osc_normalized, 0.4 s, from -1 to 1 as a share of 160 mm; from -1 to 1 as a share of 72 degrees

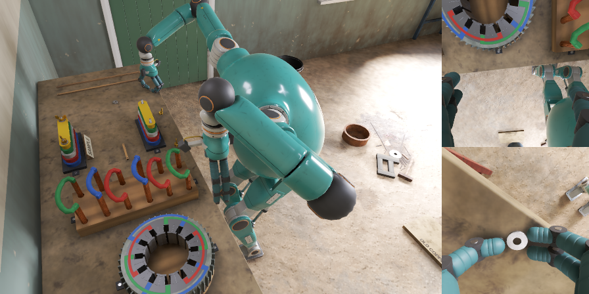R 389 -461 -1, 1 1 -100, -75 66 0, 23, tips 0 -20 129, 12 20 130, -12 20 130. L 269 357 271, 0 0 -100, 0 -100 0, 126, tips 0 75 145, 12 -74 147, -12 -74 147. Base. Camera 391 832 846, -20 -69 -70, -97 25 3

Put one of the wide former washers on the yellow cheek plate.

[0.000, 0.000, 0.000, 0.000, 0.000, 0.000, 0.78, 0.000, 0.018, 0.005, 0.000, -0.034, 0.005, 0.000, -0.027, 0.006, 0.000, 0.000, 0.000, 0.000, 0.000, 0.000, -1.00, 0.000, 0.000, 0.000, 0.000, 0.000, 0.000, 0.000, 0.000, 0.000, 0.000, 0.000, 0.000]
